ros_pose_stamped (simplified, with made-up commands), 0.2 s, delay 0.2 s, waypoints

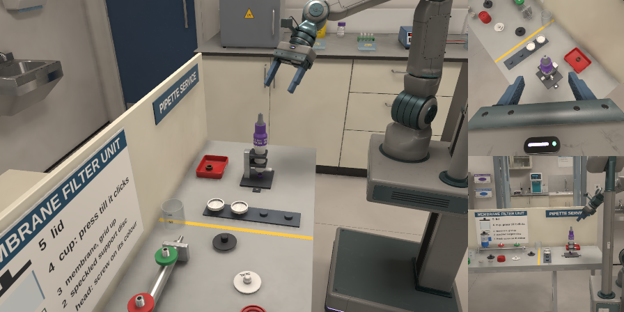R 460 262 286, 31 57 -76, 88 -47 0, 78. Camera 253 1236 612, 30 -82 -49, -95 -33 -3
pose: {position: {x: 0.4598, y: 0.2622, z: 0.2864}, orientation: {x: -0.803, y: -0.485, z: -0.297, w: 0.177}}
gripper: {position: 0.0782}

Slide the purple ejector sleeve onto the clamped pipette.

finished: true
